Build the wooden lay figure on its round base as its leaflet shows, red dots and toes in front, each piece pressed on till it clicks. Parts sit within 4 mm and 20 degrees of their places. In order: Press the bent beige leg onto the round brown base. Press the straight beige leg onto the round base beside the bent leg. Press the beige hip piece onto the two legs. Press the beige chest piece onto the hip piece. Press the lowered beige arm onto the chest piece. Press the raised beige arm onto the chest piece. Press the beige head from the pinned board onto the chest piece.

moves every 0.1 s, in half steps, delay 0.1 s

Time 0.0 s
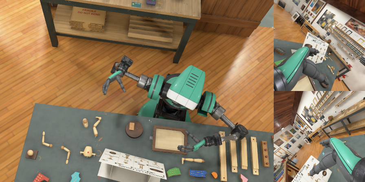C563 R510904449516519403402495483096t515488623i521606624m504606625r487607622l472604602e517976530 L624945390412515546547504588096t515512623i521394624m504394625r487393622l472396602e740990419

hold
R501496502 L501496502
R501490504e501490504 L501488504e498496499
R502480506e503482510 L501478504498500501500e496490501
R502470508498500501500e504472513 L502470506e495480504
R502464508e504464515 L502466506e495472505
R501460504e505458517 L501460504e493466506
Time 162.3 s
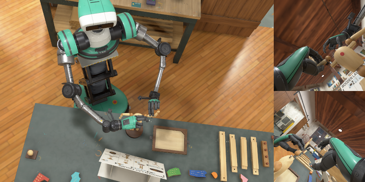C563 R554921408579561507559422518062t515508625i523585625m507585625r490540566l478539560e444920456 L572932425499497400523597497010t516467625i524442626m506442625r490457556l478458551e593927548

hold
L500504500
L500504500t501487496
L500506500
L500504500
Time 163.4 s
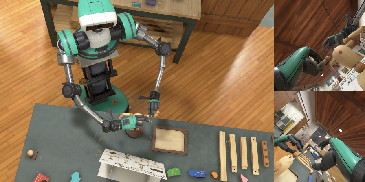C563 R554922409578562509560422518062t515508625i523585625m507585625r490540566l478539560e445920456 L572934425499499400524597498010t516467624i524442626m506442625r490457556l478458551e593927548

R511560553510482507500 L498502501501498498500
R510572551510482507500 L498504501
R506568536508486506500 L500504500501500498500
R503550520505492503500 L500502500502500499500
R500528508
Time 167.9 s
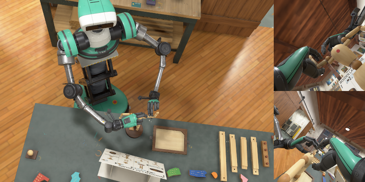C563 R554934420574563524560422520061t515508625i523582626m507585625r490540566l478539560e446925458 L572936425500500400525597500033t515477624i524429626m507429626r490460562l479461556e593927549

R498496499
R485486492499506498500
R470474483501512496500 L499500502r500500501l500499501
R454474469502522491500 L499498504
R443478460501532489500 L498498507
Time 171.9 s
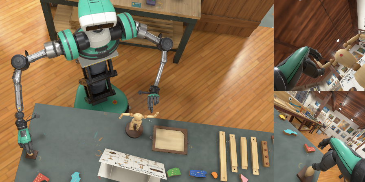C563 R380978379515591462528459413062t515508625i523585626m507585625r490540566l478539560e363911494 L572936436500500400525597500033t515477624i524429626m507429626r490460566l479461559e596926558

R478520502510494506500e508496483
R492508502505498503500e504496491
L501498502
hold
hold
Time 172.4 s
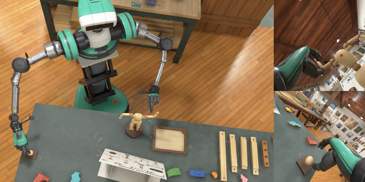C563 R375982380512594468533466412062t515508625i523585626m507585625r490540566l478539560e364910491 L572936436500500400525597500033t515477624i524429626m507429626r490460566l479461559e597926558

R499514498t500499500
R501528496t500504500i500498500m500497500l501500499
R502540493500498500500t500501500i501500500m500499500l501500500
R504546493t500504500i500498500m500498500
R504550493t500499500i500501500m500501500
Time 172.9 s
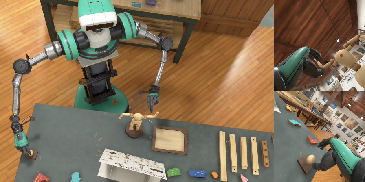C563 R376988379513594468534466412059t515510625i524584626m507584626r490540566l479539559e367918490 L572936436500500400525597500033t515477624i524429626m507429626r490460566l479461559e597926558

R504550493
R503540495
R503526497
R499514498
hold
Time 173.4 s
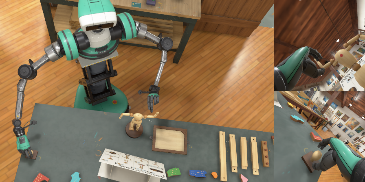C563 R377999378513594468534466412061t515509625i524585626m507585625r490540566l479539560e372927488 L572936436500500400525597500033t515477624i524429626m507429626r490460566l479461559e597926558

hold
hold
R500498500
hold
R500496500
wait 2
R500500500
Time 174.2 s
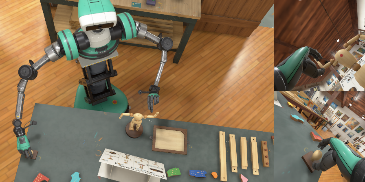C563 R377999378512594468534466412061t515509625i524585626m507585625r490540566l479539560e372927488 L572936436500500400525597500033t515477624i524429626m507429626r490460566l479461559e597926558

hold
Rt500502500i500498500m500497500
Rt500504500i500496500m500495500
R501498498i500496500m500495500
Rt500504500i500495500m500495500
Rt500503500i500495500m500495500
Rt500504500i500495500m500495500
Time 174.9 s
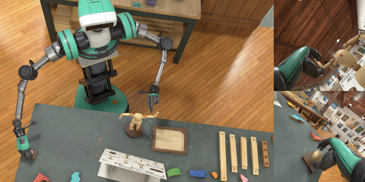C563 R377998377512594468534466412049t515514625i524579626m507578626r490540566l479539560e372927488 L572936436500500400525597500033t515477624i524429626m507429626r490460566l479461559e597926558

Rt500504500i500495500m500495500
Rt500504500i500494500m500495500
Rt500505500i500494500m500494500
Rt500505500i500494500m500494500
Rt500505500i500494500m500494500
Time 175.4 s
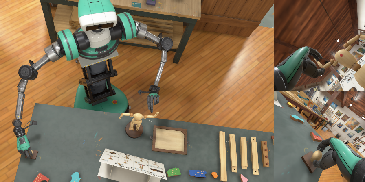C563 R377998377512594468534466412034t515520625i524570626m507569626r490540566l479539560e372927488 L572936436500500400525597500033t515477624i524429626m507429626r490460566l479461559e597926558

Rt500502500i500494500m500494500
Rt500502499i500498499m500498499
Rt501514497i499495498m499495497r500500499l500500499
Rt502526493i499490497m499490496r500500497l500500497
Rt503533489i498486496m499486494
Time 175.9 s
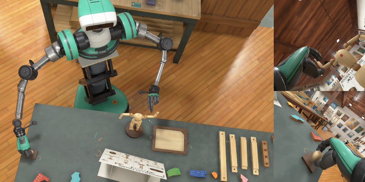C563 R377998377512594468534466412030t516522624i524567625m506567625r490540565l479539558e372927488 L572936436500500400525597500033t515477624i524429626m507429626r490460566l479461559e597926558

Rt502531490r500500497l501500497
Ri498484495m500485494r500500497l501501497
hold
R500492500r500500497l500500498
R500484500r500500497l500500498
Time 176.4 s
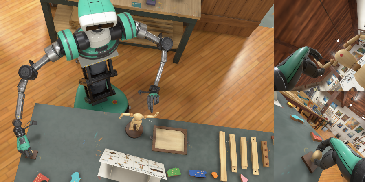C563 R377998377513594468534466412029t515523624i524567625m507567625r490540560l479540554e372926488 L572936436500500400525597500033t515477624i524429626m507429626r490460566l479461559e597926558

R500476500
R501474502
R501470502t503530490r499501498l500501499
R500470500500498500500
R502480499
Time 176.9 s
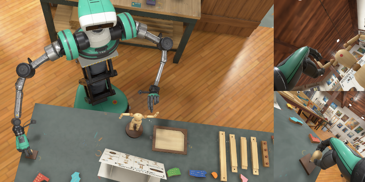C563 R377991377512594468534466412029t515523624i524567625m507567625r490541557l479540552e369920489 L572936436500500400525597500033t515477624i524429626m507429626r490460566l479461559e597926558

Rr500502499l500501499
hold
hold
R527496501498496499500
R557492503495490497500
R584488504491486496500
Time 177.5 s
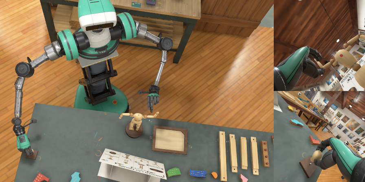C563 R383990377515593467537464414029t515523624i524567625m507567625r490542556l478541551e368920489 L572936436500500400525597500033t515477624i524429626m507429626r490460566l479461559e597926558

R599486504489484497500
R606482502488486495500
R606478500488486495500
R606476500486488495500
R604472500486490495500
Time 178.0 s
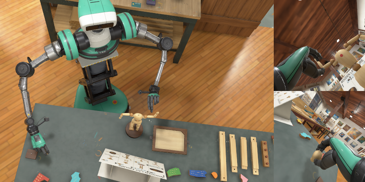C563 R410985377522589460546454424029t515523624i524567625m507567625r490542556l478541551e369921489 L572936436500500400525597500033t515477624i524429626m507429626r490460566l479461559e597926558

R604470500486492495500
R603468498486492495500
R603466496486494495500
R601462497486494495500
R601460497486496495500
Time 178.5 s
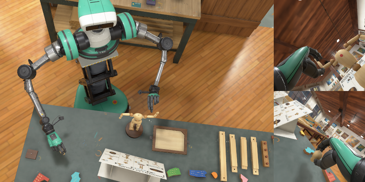C563 R437976377528582451548443433029t515523624i524567625m507567625r490542556l478541551e372923485 L572936436500500400525597500033t515477624i524429626m507429626r490460566l479461559e597926558

R601458497486498495500t504530490
R601456497487498497500e525488462
R599454499489500497500
R597452498489500497500
R598452500489502497500
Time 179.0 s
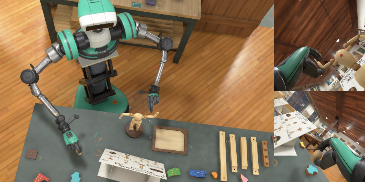C563 R463965375531575442547435440029t516523624i524567625m507567625r490542556l478541551e379921475 L572936436500500400525597500033t515477624i524429626m507429626r490460566l479461559e597926558

R596448500489502497500
R594446501489504497500
R594444503491504496500
R595444505493506498500e556506464
R593442505493508498500e560502463
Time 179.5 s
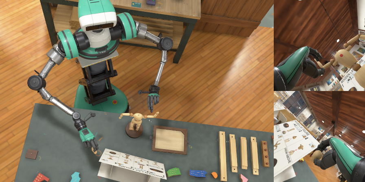C563 R488950375531569435543429445029t516523624i524567625m507567625r490542556l478541551e392924466 L572936436500500400525597500033t515477624i524429626m507429626r490460566l479461559e597926558

R593442507493508498500e565502465
R592442512495508497500e570502468
R591438514498508499500
R591440520502510499500
R590440525504510499500
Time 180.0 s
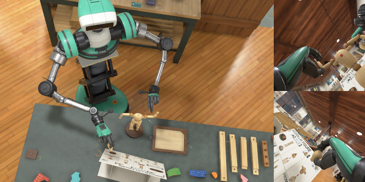C563 R512935378526567430538426444029t516523624i524567625m507567625r490542556l478541551e411924458 L572936436500500400525597500033t515477624i524429626m507429626r490460566l479461559e597925558

R588440532506510498500
R585444539508510500500e588480482
R584448547515510500500e589472486
R580452557519508501500e589472492
R574462571521506502500e585478499
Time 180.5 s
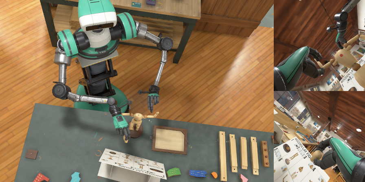C563 R534921389521574436532433433029t516523624i524567625m507567625r490542556l478541551e434919454 L572936436500500400525597500033t515477624i524429626m507429626r490460566l479461559e597926558

R566472581524504504500e576478504
R558482588528500505500e566480507
R547490593531498506500e557484509
R537502598531494508500e549492511
R529506598529494507500e541496512
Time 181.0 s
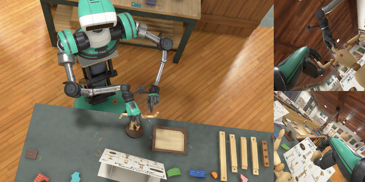C563 R548918413517588456535453419029t516523624i524567625m507567625r490542556l478541551e450915456 L572936436500500400525597500033t515477624i524429626m507429626r490460566l479461559e597926558

R520508580522494506500
R511508555516494506500
R504504528
hold
R499500498502500499500
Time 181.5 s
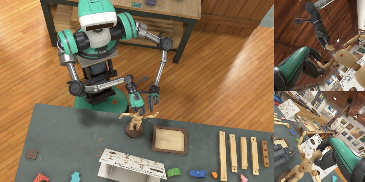C563 R551920426515593467539464415029t516523624i524567625m507567625r490542556l478541551e454915457 L572936436500500400525597500033t515477624i524429626m507429626r490460566l479461559e597926558

R499500498
hold
R498502501
R496508501502500499500
R496512501504500499500
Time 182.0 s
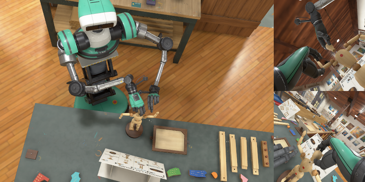C563 R551921426515594469539465415029t516523624i524567625m507567625r490542556l478541551e454916457 L572936436500500400525597500033t515477624i524429626m507429626r490460566l479461559e597926558

R498510499
R498506499
hold
hold
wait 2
R500500500
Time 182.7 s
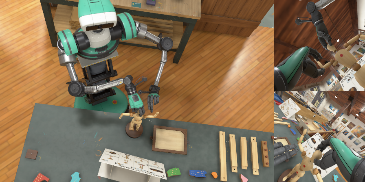C563 R550922426515594470539466414029t516523624i524567625m507567625r490542556l478541551e453917457 L572936436500500400525597500033t515477624i524429626m507429626r490460566l479461559e597926558

hold
R501500502
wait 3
R498500501
R499502502498500501500
R499504502
hold
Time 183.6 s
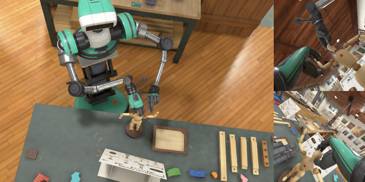C563 R550923426515594469539466415029t516523624i524567625m507567625r490542556l478541551e453917457 L572936436500500400525597500033t515477624i524429626m507429626r490460566l479461559e597926558

R500502500499500498500
R500504500
hold
R500504500
hold
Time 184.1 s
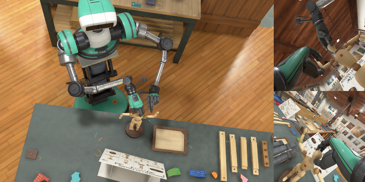C563 R550924426516594469539465415029t516523624i524567625m507567625r490542556l478541551e453918457 L572936436500500400525597500033t515477624i524429626m507429626r490460566l479461559e597926558

hold
hold
R498502501
R498506501499500498500
R498508501t502530490i497484495
R498508501
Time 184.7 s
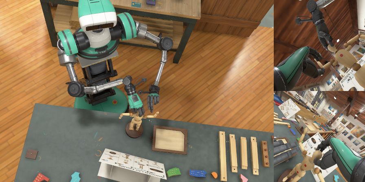C563 R550925426517593468539464415029t516523624i524567625m507567625r490542556l478541551e452919457 L572936436500500400525597500033t515477624i524429626m507429626r490460566l479461559e597926558

R500510500
R500510500
R500512500
R500514500
R500516500
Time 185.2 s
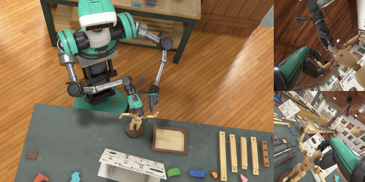C563 R550925426517593468538464415029t516523624i523567625m507567625r490542556l478541551e452919457 L572936436500500400525597500033t515477624i524429626m507429626r490460566l479461559e597926558

R499516498
R499518498
R499516498
hold
R499514498
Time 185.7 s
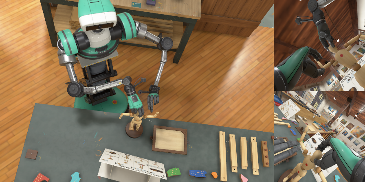C563 R550927427517593468538464415029t516524624i523567625m507567625r490542556l478541551e452920457 L572936436500500400525597500033t515477624i524429626m507429626r490460566l479461559e597926558

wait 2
R500508500t500515497i499491498m500492498
R498502501500500500500t499500500i500499500m500499500
R498500499t500499500i500501500m500501500
Rt500499500i500502500m500501500
Rt500499500i500502500m500502500
Rt500498500i500502500m500502500
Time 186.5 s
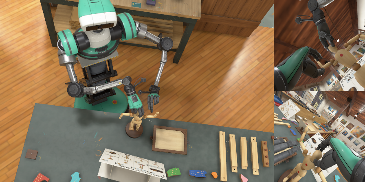C563 R550927426517593468538464415034t516521624i524570626m507570626r490542556l478541551e451920457 L572936436500500400525597500033t515477624i524429626m507429626r490460566l479461559e597926558

Rt500493500i499508500m500509500r500500503l500500502
Rt500490500i500511500m500512500r500499504l500499503
Rt499492500r500497504l501498506
Rr500499505
Rr500499505l500500503
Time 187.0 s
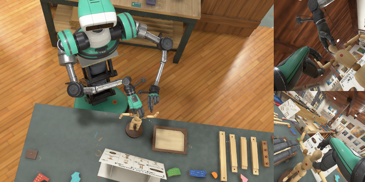C563 R550927426517593468538464415055t515512624i524582626m507582626r490540561l479539556e451920457 L572936436500500400525597500033t515477624i524429626m507429626r490460566l479461559e597926558

R501496502r500500504l500500502 L501500502
R501476502l500500502 L507496510502498501500
R499452504t500501500r500500502 L516494520503496503500
R497432505r500500501e511464495 L525490530505492503500
R495420505500498500500e510456493 L529490536505492503500
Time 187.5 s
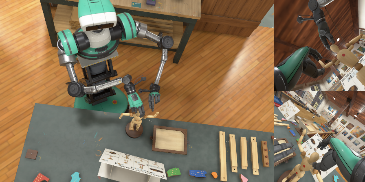C563 R550918427517593468538464415056t515511624i524582626m507582626r490540566l478540559e453916457 L575935440503502400524597503033t515477624i524429626m507429626r490460566l479461559e598924563

R491414498502496499500e509454493 L529488538505492505500
R486416494504492499500e502458493 L529490538507492504500
R479416485506490498500 L531486537507492502500
R476422480506488498500 L529488536505492503500
R481436483504490499500 L523492529505494503500
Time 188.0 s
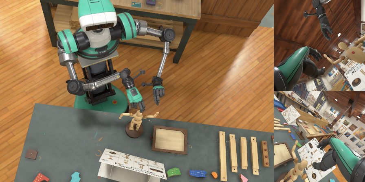C563 R546897424520594473544466417056t515512624i524582626m507582626r490540566l478540559e453905455 L583932450510508401520597510033t515477624i524429626m507429626r490460566l479461559e600918574

R489454489502494499500 L516496520505496503500
R495478495 L509496510
R499492498 L505498503500498500500
hold
hold
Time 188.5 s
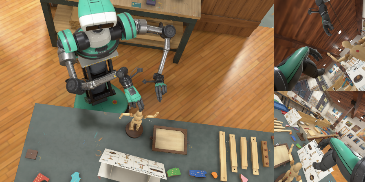C563 R545890423521594474546467418056t515512624i524582626m507582626r490540566l478540559e453902455 L586932453512510401519597512033t515477624i524429626m507429626r490460566l479461559e600916578

R498500501
hold
hold
hold
hold
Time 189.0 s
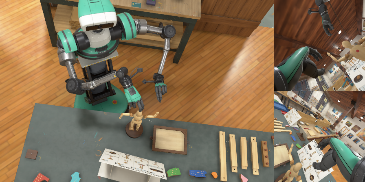C563 R544890423521594474546467418056t515512624i524582626m507582626r490540566l478540559e453902455 L586932453512510401519597512033t515477624i524429626m507429626r490460566l479461559e600916578

hold
hold
hold
hold
hold
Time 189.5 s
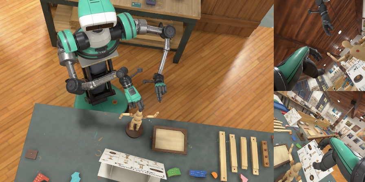C563 R544891423521594474546467418056t515512624i524582626m507582626r490540566l478540559e453902455 L586932453512510401519597512033t515477624i524429626m507429626r490460566l479461559e600916578

done
